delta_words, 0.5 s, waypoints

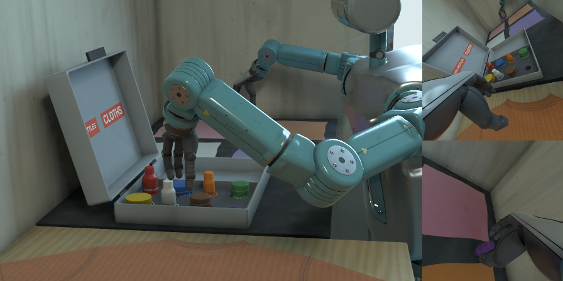R 99 479 2256, 0 100 0, -69 0 72, 43, tips 15 17 124, 21 75 125, 4 75 125. L -68 386 1203, 0 100 -1, 37 -1 -93, 60, tips 15 -9 124, 21 -83 126, 4 -84 126. Base. Camera 540, -1 25 97, 100 3 0

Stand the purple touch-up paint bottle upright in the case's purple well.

R up 1 tipaway 0 close 18t500509500i500490500m500490500 L right 0 tipaway 0 open 1t500500500i500501500m500500500 B500500500
